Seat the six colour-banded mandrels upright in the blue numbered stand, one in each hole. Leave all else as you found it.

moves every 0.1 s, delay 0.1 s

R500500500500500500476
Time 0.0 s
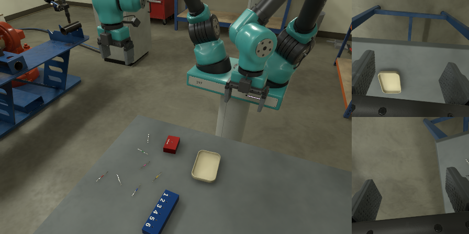C537 R447591451500600500588500453094 L552611412501600500588500452094

R502503495502496501500
R504506487505489502500
R508511476509480503500
R511516467512473504500
R513520460514468505500
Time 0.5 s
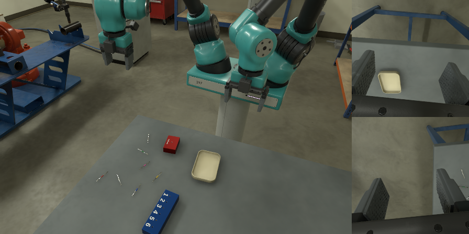C537 R450596441494599511598509480070 L552611412501600500588499452094

R515521456516466505500
R517522452517466505500
R516522452517467505500
R516523452517470505500
R517524452516472505500
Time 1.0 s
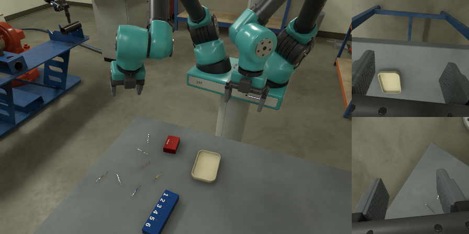C537 R459608416470590531588514545070 L552611412501600500588499452094

R517524453516474505500
R517525453516476505500
R516525457514479505500
R514523464511484504500
R510520473507490503500
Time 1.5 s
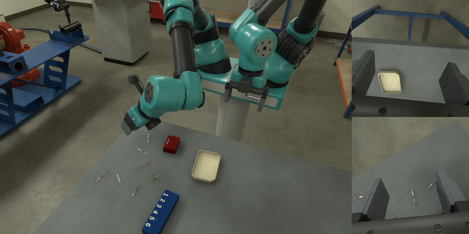C537 R469621392448577538561502579070 L552611412501600500588499452094

R507517482504494502500
R504511490502497501500
R502506496
R500503499
hold
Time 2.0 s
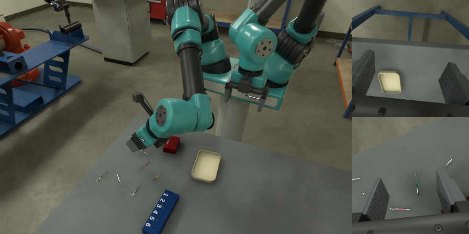C537 R471626387445574538557500582070 L552611412501600500588500452094

R500500500
hold
R500500500500500500460
R501502500500500500460
R503506500499501500460
R504511500
R505515500500501500500
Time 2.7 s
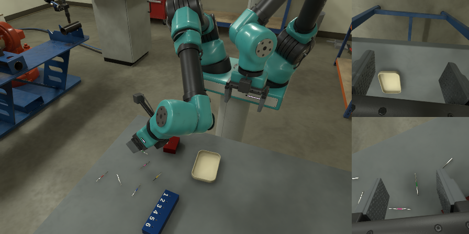C537 R472628387445574538557501582070 L552611412501600500588500452094

R504515500
R503512500500501500462
R501507500
R500504500
hold
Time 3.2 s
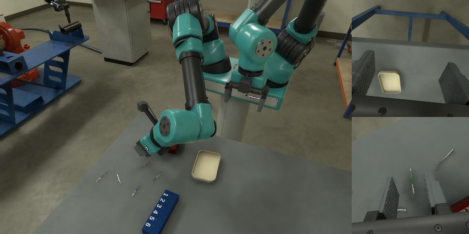C537 R473634387446574539559501581030 L552611412501600500588500452094

R500501500501500500500
hold
hold
R500500500500500500492
R500501500
R500503500500499500500
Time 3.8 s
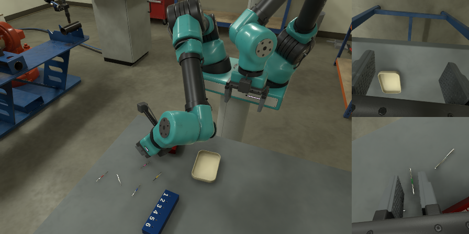C537 R473635387446574539559500581024 L552611412501600500588500452094

R500505500
R500504500
R500504500
R500503500
R500503500
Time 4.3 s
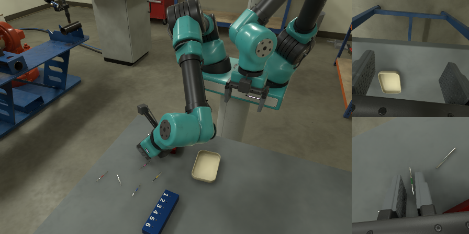C537 R473637387445574539558500582016 L552611412501600500588500452094

R500502500
R500502500
R500502500
R500502500
R500502500
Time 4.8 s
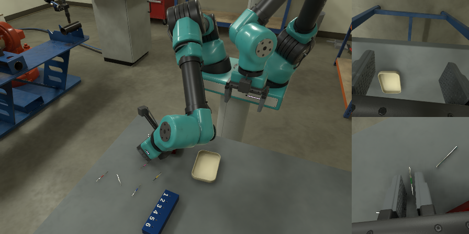C537 R473638387445574539558500582016 L552611412501600500588500452094

R500500500
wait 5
R500500500500500500484
R500501500
hold
hold
hold
hold
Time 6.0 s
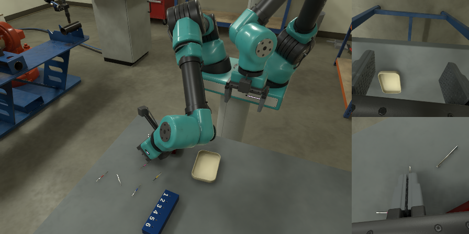C537 R473638387445574539558500582001 L552611412501600500588500452094

hold
R500499500
R500497500
R500495500
R500494500
R500496500
hold
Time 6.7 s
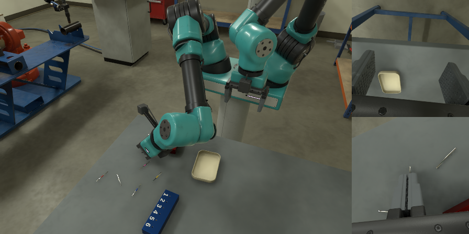C537 R473636387445574539558500581001 L552611412501600500588500452094

hold
R501494493494501495500
R502488484488504490500
R504485473481507484500
R505488464475509479500
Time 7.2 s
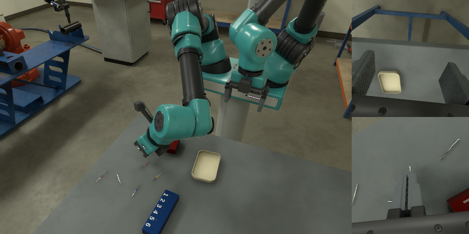C537 R475632380459587528563504578001 L552611412501600500588500452094

R506488457471510476500
R508490453470510475500
R509491449468510475500
R509492446468511475500
R510493443467512475500
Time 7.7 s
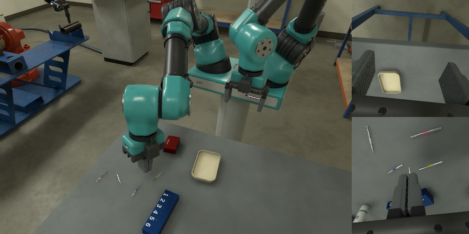C537 R480626354505597478580509559001 L552611412501600500588500452094

R510495443468513477500
R510497447471512480500
R509500455476510485500
R505503467483508490500
R503506478489505494500
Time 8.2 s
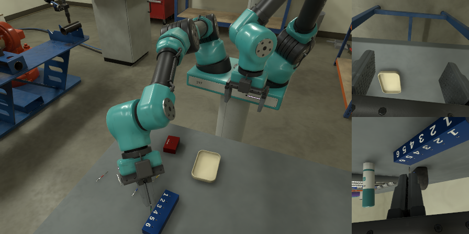C537 R485625329525571434592504539001 L552611412501600500588500452094

R502506489494503497500
R501504496
hold
hold
R500501500
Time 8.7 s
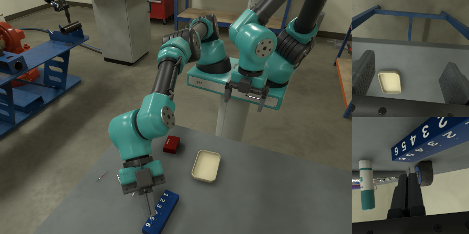C537 R486627326525567430593503536001 L552611412501600500588500452094

hold
hold
hold
R500501501500500498500
R499503503501500497500
hold
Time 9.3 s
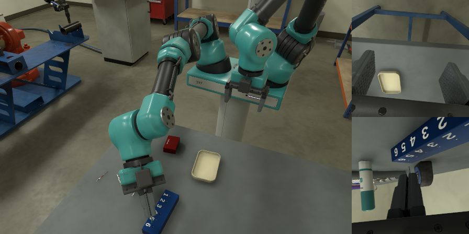C537 R485627326526566430593501536001 L552611412501600500588500452094

hold
hold
R500501500
hold
R500502500
